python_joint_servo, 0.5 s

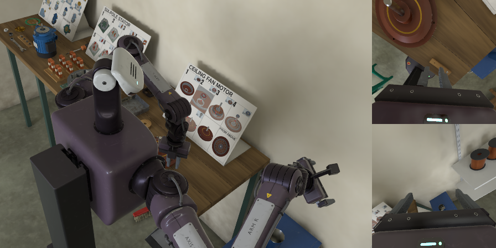R joints 81 112 -53 127 -60 -3 -39, 464 -462 426, 81 -10 -57, -34 -88 -33, 110. L joints 102 21 -112 116 -69 3 36, 365 45 129, 0 1 -100, 54 -84 -1, 24. Torso joints 819. Base. Camera -364 -667 1266, 55 50 -67, 73 -68 9
right.servo_j([1.409, 1.956, -0.921, 2.217, -1.056, -0.060, -0.684])
right.gripper.move(0.110)
left.servo_j([1.787, 0.361, -1.955, 2.033, -1.212, 0.046, 0.635])
left.gripper.move(0.024)
torso.move(0.819)
base.move(0.000, 0.000, 0.000)

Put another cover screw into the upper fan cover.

right.servo_j([1.409, 1.958, -0.924, 2.222, -1.053, -0.062, -0.683])
left.servo_j([1.657, 0.143, -2.014, 1.918, -1.137, -0.071, 0.633])
torso.move(0.820)
